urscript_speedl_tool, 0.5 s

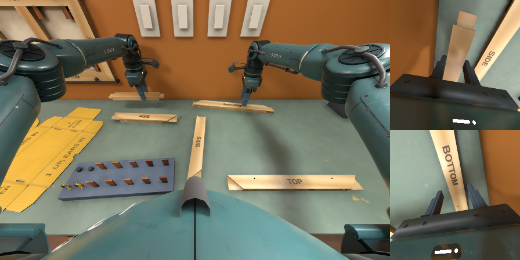R 234 358 532, 0 100 0, 15 0 99, 58. L -242 339 549, 0 100 8, 1 8 -100, 40. Base. Head 0 47. Camera 1217, 0 73 68, 100 0 0

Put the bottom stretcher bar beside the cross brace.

speedl(in_tool([0.008, 0.004, 0.068, 0.00, 0.00, 0.00]), a=5) # right
rq_move(121) # right
speedl(in_tool([0.000, 0.000, 0.000, 0.00, 0.00, 0.00]), a=5) # left
rq_move(187) # left
set_base([0.000, 0.000, 0.000])
set_head([0.00, 0.00])
